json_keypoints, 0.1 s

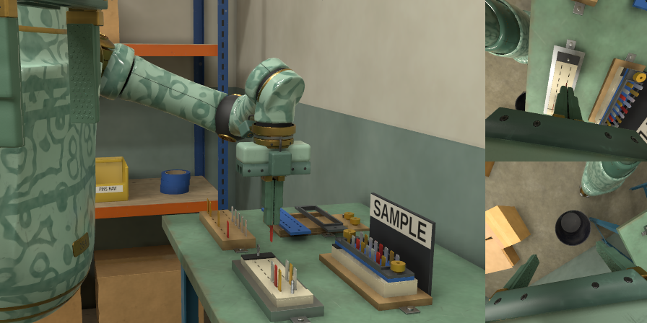R 341 -483 337, 0 0 -100, 0 100 0, 110. L 440 92 112, -1 1 -100, 92 39 -1, 0. Base. Camera 528 -878 384, -14 97 -18, 99 14 1
{"right": {"points": [340.9, -482.4, 456.7, 340.9, -547.5, 336.8, 340.9, -417.5, 336.6]}, "left": {"points": [441.1, 91.0, 231.9, 449.2, 96.4, 111.9, 430.4, 88.3, 112.0]}, "base": [0.0, 0.0, 0.000]}

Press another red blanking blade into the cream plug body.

{"right": {"points": [340.7, -482.3, 456.9, 340.7, -547.3, 336.9, 340.7, -417.3, 336.9]}, "left": {"points": [457.1, 63.0, 218.9, 466.1, 67.4, 98.9, 447.7, 59.5, 98.9]}}
